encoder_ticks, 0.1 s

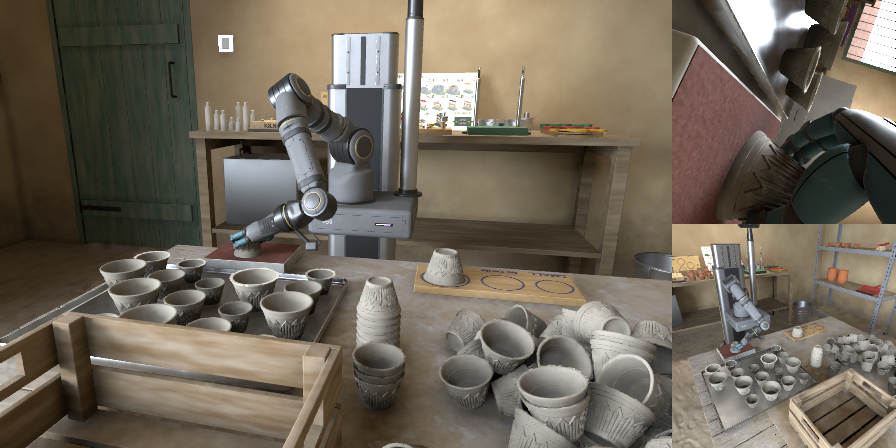R joints 38 53 42 112 81 -94 -94, 392 -185 58, -59 -60 -54, 70 -71 2, 48, tips 11 8 104, 17 70 105, 2 68 106. Torso joints 243. Base. Camera 1384 247 379, -95 -21 -25, -22 98 0
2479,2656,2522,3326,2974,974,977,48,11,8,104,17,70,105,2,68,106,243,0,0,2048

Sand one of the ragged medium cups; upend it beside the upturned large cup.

2441,2659,2548,3361,3021,938,1031,33,15,23,103,17,60,105,3,62,105,242,0,0,2048
